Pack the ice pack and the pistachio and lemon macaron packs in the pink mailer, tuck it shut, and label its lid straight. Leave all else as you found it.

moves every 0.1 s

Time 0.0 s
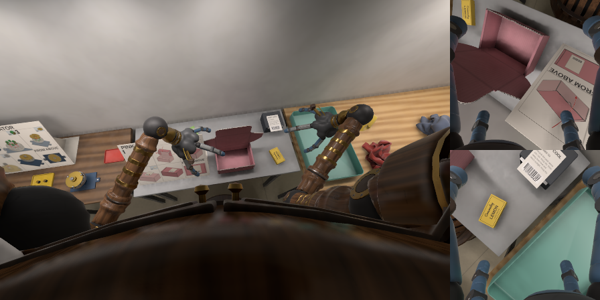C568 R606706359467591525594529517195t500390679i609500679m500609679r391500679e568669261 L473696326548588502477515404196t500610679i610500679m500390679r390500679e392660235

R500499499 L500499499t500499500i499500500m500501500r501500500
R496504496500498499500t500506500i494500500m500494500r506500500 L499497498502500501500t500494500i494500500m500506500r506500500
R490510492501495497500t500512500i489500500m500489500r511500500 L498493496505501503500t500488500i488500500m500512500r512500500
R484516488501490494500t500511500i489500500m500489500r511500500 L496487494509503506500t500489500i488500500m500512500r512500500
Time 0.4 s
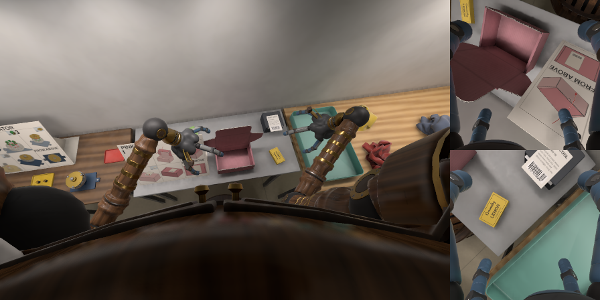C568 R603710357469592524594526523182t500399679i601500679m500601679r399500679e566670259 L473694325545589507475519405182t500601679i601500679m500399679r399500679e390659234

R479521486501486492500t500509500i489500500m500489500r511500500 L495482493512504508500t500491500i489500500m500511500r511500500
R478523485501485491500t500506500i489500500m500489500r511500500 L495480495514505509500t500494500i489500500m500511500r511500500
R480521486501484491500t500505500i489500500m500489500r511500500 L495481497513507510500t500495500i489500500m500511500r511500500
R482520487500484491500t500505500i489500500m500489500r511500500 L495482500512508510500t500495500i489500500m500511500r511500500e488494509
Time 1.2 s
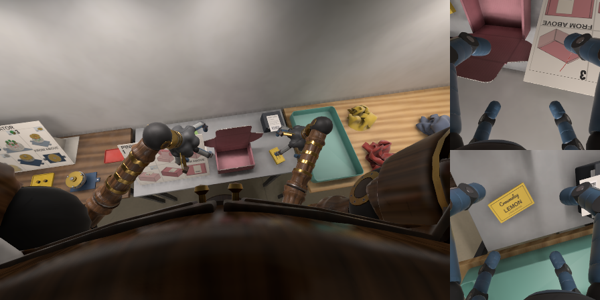C568 R588728347485598512574503567138t500417679i575500679m500575679r425500679e555670246 L467679330523592532444539427136t500582679i574500679m500426679r426500679e381654241

R490518492498483493500t500509500i490500500m500490500r510500500 L495490518508512510500t500491500i495500500m500505500r505500500
R491518493498483493500t500509500i495500500m500495500r505500500 L494492520507513509500t500491500i495500500m500505500r505500500
R492517494498483493500t500509500i497500500m500497500r503500500 L493493522506514509500t500491500e495495523
R494518495497484494500t500504500 L493495524506514509500t500500499i499500500m500501500r501500500e502499519
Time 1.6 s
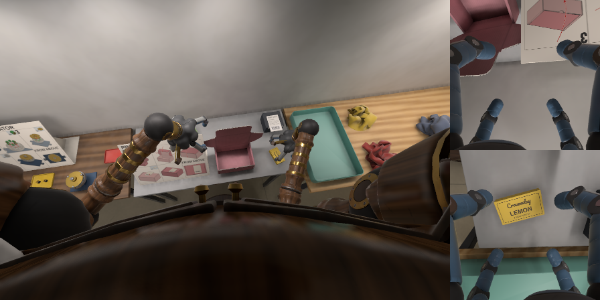C568 R584737344493600505554499584120t500428679i568500679m500568679r432500679e553670243 L464676340517592536424536445119t500571679i568500679m500432679r432500679e380653251

R495518496497484494500t500502499i493500499m500493499r507500499 L493497525506514509500t500497499i492500499m500508499r508500499e511506513
R497516497497486495500t500502500i499500500m500499500r501500500 L493498525505514510500t500497500i499500500m500501500r501500500e515509511
R498512498498489496500t500503500i497500500m500497500r503500500 L493499525504514510500t500496500i496500499m500504499r504500499e521510509
R499507498499493498500t500504500i503500500m500503500r497500500 L493501526503514510500t500491500i491500499m500509499r509500499e527513507
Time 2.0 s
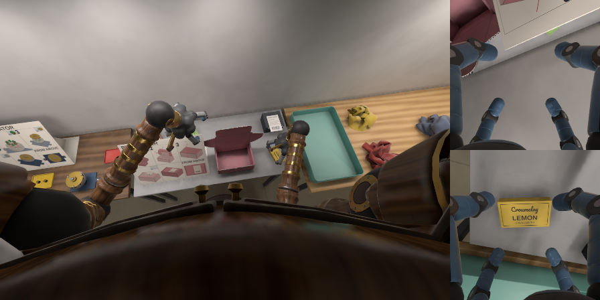C568 R583744343500600500536500593114t500431679i565500679m500565679r435500679e554670243 L461676352513591539410527466113t500568679i564500678m500436678r436500678e387657256

Ri502500500m500502500r498500500 L493502527503514510500t500498500i502500500m500498500r498500500e530514508
L493505526501514510500e531513510
L493508525500514510500e525508515
L495507520500510507500e517505513
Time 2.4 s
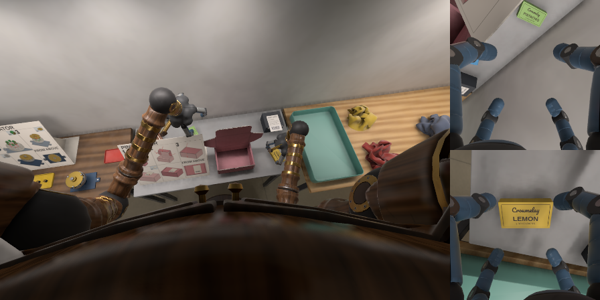C568 R583744343500600500535500594114t500433679i566500679m500566679r434500679e554670243 L457678364508593536402513488113t500566679i566500679m500434679r434500679e399661261

L498503511501505504500e517506504
L499500503501502502500e520507497
L500500501501501501500e522507495
L500502501500501501500e522507496
